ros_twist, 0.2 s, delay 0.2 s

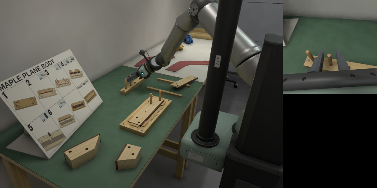R 289 658 869, -21 79 -57, 97 26 0, 30. Camera -656 66 1365, 77 42 -47, 48 -88 1

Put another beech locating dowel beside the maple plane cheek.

twist: {linear: {x: 0.000, y: 0.000, z: 0.000}, angular: {x: 0.00, y: 0.00, z: 0.00}}
gripper: {position: 0.000}
